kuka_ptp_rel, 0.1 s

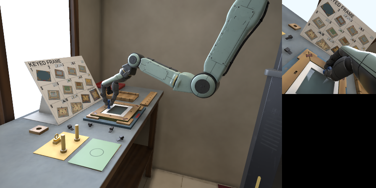R joints -30 12 95 12 -69 -14, 549 368 49, -1 4 -100, 71 70 2, 2, tips 20 45 149, 31 66 151, 8 67 150, -14 52 68. Torso joints 703. Base. Camera -340 678 374, 84 -47 -28, -47 -88 7

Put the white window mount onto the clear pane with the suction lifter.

PTP_REL {A1 -0.01, A2 0.00, A3 -0.32, A4 0.02, A5 0.32, A6 -0.06}
GRIP(0.0)
